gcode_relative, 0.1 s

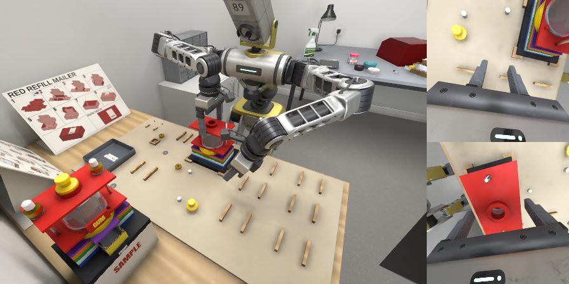R 421 1 999, -1 0 -100, 100 0 -1, 104. L 538 143 932, 0 -47 -88, -100 -1 0, 42. Base. Camera 930 336 1398, -66 -43 -62, -52 85 -3

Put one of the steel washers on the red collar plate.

T1 G91 G1 X-0.1 Y0.0 Z10.1
